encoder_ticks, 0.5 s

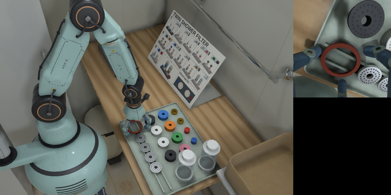R joints 95 25 141 27 17 53, -52 -312 876, 0 0 -100, -100 -10 0, 82, tips 0 -48 146, 42 25 147, -43 25 147. Torso joints 278. Base. Camera -811 -107 1950, 63 -22 -75, -32 -95 1
3129,2327,3652,2359,2241,2651,82,0,-48,146,42,25,147,-43,25,147,278,0,0,2048

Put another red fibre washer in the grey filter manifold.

3127,2337,3652,2378,2231,2633,73,0,-42,147,38,22,147,-39,22,147,278,0,0,2048
